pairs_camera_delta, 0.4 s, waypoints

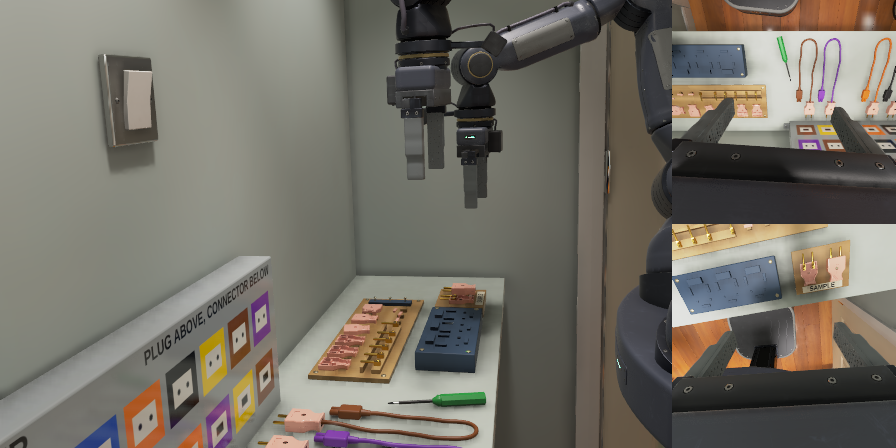R 246 -49 1231, 5 98 18, 33 -18 92, 110. L 115 -76 891, 5 98 18, -33 18 -92, 110. Base. Camera 417, -5 -98 -18

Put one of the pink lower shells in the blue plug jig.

R: position x=+0 y=+0 z=-1 rotation rx=+0.1 ry=+0.0 rz=+0.1 | L: position x=+0 y=+0 z=-1 rotation rx=+0.1 ry=+0.0 rz=+0.1 | base forward=+49 left=-34 turn_left=+5.1
